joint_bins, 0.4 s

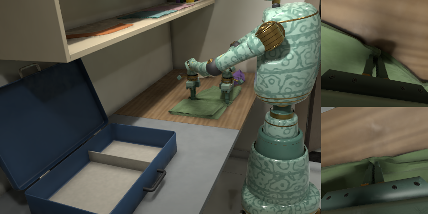R joints 62 14 -98 106 85 -103 131, 304 -1 17, -1 0 -100, 5 100 0, 4. L joints 63 -4 -72 48 82 -98 -102, 523 -13 17, 1 -1 -100, -4 -100 1, 10. Torso joints 347. Base. Camera -102 1703 748, 41 -82 -39, -91 -41 -9

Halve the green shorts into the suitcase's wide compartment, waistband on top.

141 128 130 142 146 118 142 0 133 136 132 150 140 107 147 13 128 128 128 128
